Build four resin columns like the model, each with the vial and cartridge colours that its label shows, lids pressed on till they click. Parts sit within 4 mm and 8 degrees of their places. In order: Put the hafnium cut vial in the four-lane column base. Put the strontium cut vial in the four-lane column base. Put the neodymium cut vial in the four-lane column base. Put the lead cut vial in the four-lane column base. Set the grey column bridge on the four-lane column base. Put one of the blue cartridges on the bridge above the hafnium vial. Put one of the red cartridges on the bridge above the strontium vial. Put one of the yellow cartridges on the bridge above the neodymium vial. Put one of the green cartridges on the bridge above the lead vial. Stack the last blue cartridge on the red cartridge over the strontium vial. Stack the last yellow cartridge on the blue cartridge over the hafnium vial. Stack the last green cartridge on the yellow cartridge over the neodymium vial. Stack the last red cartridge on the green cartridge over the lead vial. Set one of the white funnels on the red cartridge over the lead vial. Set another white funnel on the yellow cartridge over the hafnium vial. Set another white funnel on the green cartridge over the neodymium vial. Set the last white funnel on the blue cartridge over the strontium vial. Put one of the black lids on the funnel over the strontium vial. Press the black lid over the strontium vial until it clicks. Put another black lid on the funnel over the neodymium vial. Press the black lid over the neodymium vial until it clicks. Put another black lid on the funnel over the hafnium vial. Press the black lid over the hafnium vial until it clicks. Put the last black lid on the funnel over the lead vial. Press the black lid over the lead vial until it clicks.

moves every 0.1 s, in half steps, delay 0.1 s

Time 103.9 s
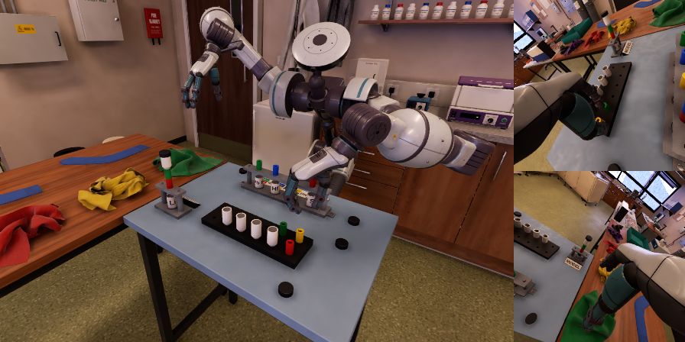C526 R451556509500600500441500419119t521486652i530630654m506630655e451488644 L533603403501600501599499517031t521468653i534416654m509416655e660580446

L485568465e488524500
L494556485
L500534496
L500518500
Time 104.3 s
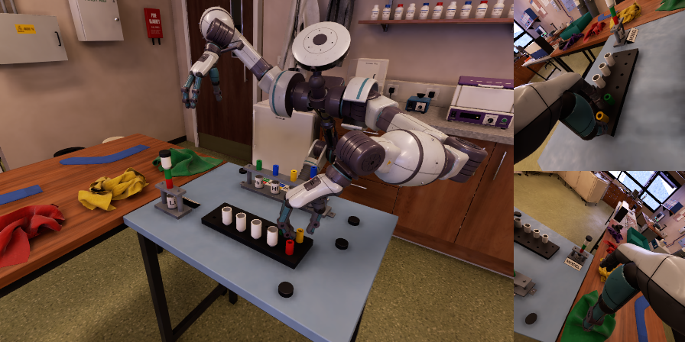C526 R451556509500600500441500419119t521486652i530630654m506630655e451488644 L531616396501600501599499517031t521468653i534416654m509416655e655585445

hold
hold
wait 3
L501502502t500497500i500503500m500504500
L503504501499500503500t500495500i500504500m500506500
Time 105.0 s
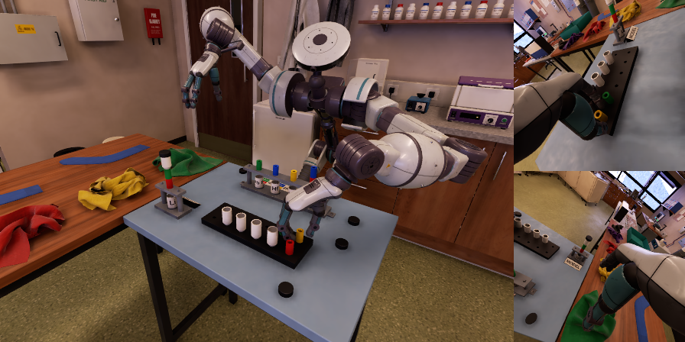C526 R451556509500600500441500419119t521486652i530630654m506630655e451488644 L531617396500600500599500517031t521468653i534417654m509416655e656586446

L502504499i500505500m500506500
Lt500496500i500505500m500506500
Lt500496500i500505500m500506500
Lt500496500i500505500m500506500
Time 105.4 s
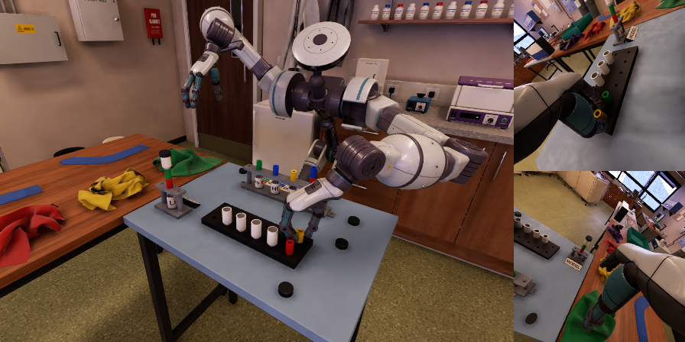C526 R451556509500600500441500419119t521486652i530630654m506630655e451488644 L531618396499600500599501517016t521461653i534424655m509425655e657586446

Lt500496500i500505500m500506500
L500498500t500501500i500505500m500501499
L500488500t500497499i499501499m500502498
L499476503t501490497i499503498m500505497
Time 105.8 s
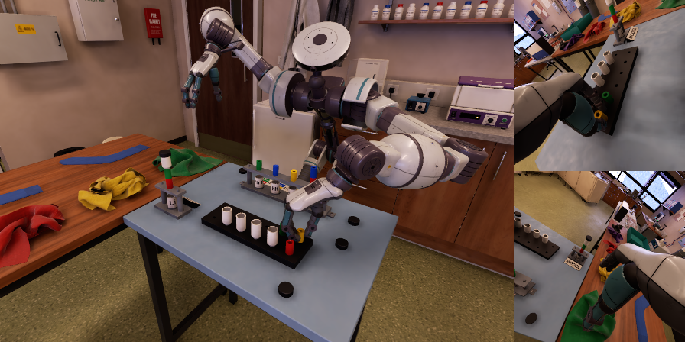C526 R451556509500600500441500419119t521486652i530630654m506630655e451488644 L531617396499600500599501517013t521461654i534428655m509428655e656586446

L499456505t501486496i499503498m499506498
L496442514t501488497i499505499
L493436536e498474497
L489440562502500499500m500505498e503472498
